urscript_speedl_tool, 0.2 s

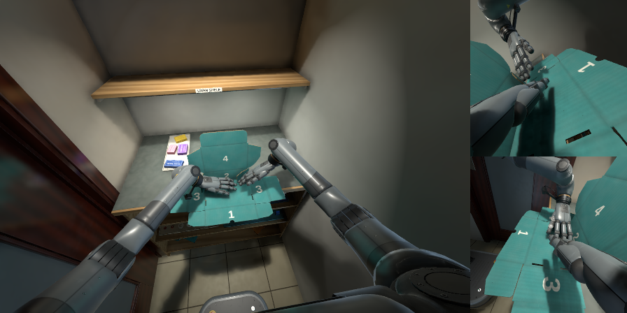R 125 629 436, 8 93 -35, -98 15 15, 28, tips 58 103 74, 33 143 96, 6 153 101, -22 144 98. L -94 695 432, 12 99 0, -95 11 -29, 29, tips 58 -103 74, 33 -143 96, 6 -154 100, -22 -144 96. Base. Camera 1525, 0 70 72, 100 0 0

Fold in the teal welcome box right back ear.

speedl(in_tool([0.062, -0.040, -0.068, -0.16, -0.09, 0.05]), a=5) # right
rq_move(180) # right
set_thumb([0.000, 0.000, 0.000]) # right
set_index([0.000, 0.000, 0.000]) # right
set_middle([0.000, 0.000, 0.000]) # right
set_ring([0.000, 0.000, 0.000]) # right
speedl(in_tool([0.000, 0.000, 0.000, 0.00, 0.00, 0.00]), a=5) # left
rq_move(218) # left
set_thumb([0.000, 0.000, 0.000]) # left
set_index([0.000, 0.000, 0.000]) # left
set_middle([0.000, 0.006, 0.000]) # left
set_ring([0.000, 0.005, 0.006]) # left
set_base([0.000, 0.000, 0.00])
